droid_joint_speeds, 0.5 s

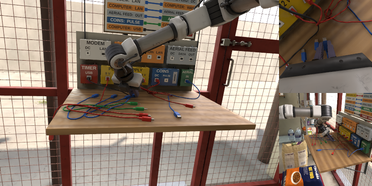R joints 49 91 -118 103 -130 91 134, 766 -162 31, 24 -66 -72, -94 -33 -1, 14. Torso joints 686. Base. Camera 254 361 231, 65 -71 -26, -72 -69 7

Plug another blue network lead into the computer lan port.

[-0.08, 0.24, 0.02, 0.03, 1.00, 0.42, 1.01, 1.00, -0.005, 0.000, 0.000, 0.000]
